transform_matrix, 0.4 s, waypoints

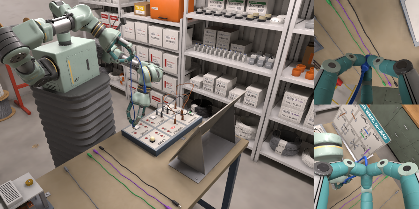R 488 -74 525, 69 31 -65, 35 -93 -7, 0, tips 0 -9 133, 6 4 134, -6 4 134. L 467 -67 201, -11 -42 -90, 22 87 -44, 7, tips 0 10 146, 10 -5 146, -12 -6 146. Base. Camera 1012 -833 841, -41 76 -50, 88 47 -1
right matrix: 0.626 0.355 0.695 0.488 0.182 -0.932 0.312 -0.074 0.758 -0.069 -0.648 0.525; gripper: 0.000; thumb: 0.000 -0.009 0.133; index: 0.006 0.004 0.134; middle: -0.006 0.004 0.134
left matrix: -0.969 0.219 -0.110 0.467 0.245 0.871 -0.425 -0.067 0.003 -0.439 -0.899 0.201; gripper: 0.007; thumb: 0.000 0.010 0.146; index: 0.010 -0.005 0.146; middle: -0.012 -0.006 0.146
base: 0.000 0.000 0.000

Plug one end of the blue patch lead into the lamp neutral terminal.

right matrix: 0.579 0.583 0.570 0.553 0.394 -0.812 0.431 -0.029 0.714 -0.025 -0.700 0.467; thumb: 0.000 -0.003 0.129; index: -0.003 -0.002 0.127; middle: 0.003 -0.002 0.126
left matrix: -0.985 -0.169 0.026 0.513 -0.167 0.916 -0.364 0.032 0.038 -0.363 -0.931 0.198; gripper: 0.009; thumb: 0.000 -0.007 0.135; index: -0.013 0.006 0.130; middle: 0.013 0.007 0.129
